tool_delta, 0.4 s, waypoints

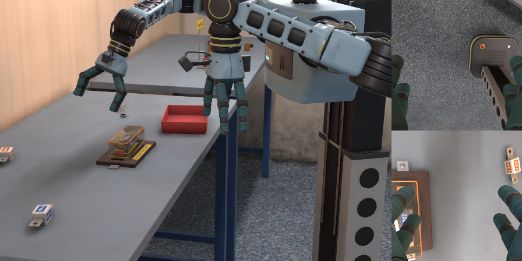R -266 447 1709, -40 88 -24, -91 -35 22, 90, tips 19 -53 131, 19 53 131, -19 53 131, -19 -53 131. L 57 360 1233, 0 100 0, -24 0 97, 112, tips 19 66 131, 19 -66 131, -19 -66 131, -19 66 131. Base. Camera 1466, 0 30 95, 100 0 0

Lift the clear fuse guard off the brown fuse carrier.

R457426467542463503501t500500500i500500499m500500499r500500499 L500500500 B500500500
